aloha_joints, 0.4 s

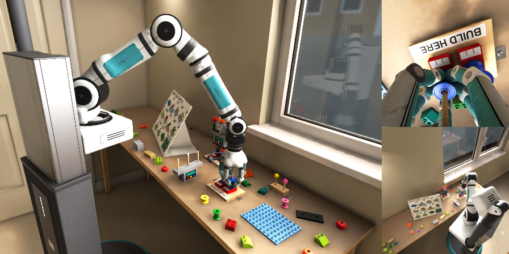R joints 50 48 100 0 33 -53, 408 -411 49, 0 0 -100, 100 6 0, 14, tips 0 -15 145, 13 -4 147, 8 11 147, -9 13 146, -16 -4 147. Torso joints 686. Base. Camera -373 -870 619, 71 62 -35, 66 -75 1
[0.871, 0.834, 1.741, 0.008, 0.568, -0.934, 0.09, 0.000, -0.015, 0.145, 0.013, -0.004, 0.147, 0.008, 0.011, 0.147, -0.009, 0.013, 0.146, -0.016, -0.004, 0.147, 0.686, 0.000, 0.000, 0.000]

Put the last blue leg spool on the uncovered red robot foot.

[0.872, 0.837, 1.741, 0.006, 0.564, -0.933, 0.01, 0.000, -0.016, 0.146, 0.014, -0.004, 0.147, 0.008, 0.012, 0.147, -0.009, 0.014, 0.146, -0.017, -0.004, 0.147, 0.686, 0.000, 0.000, 0.000]
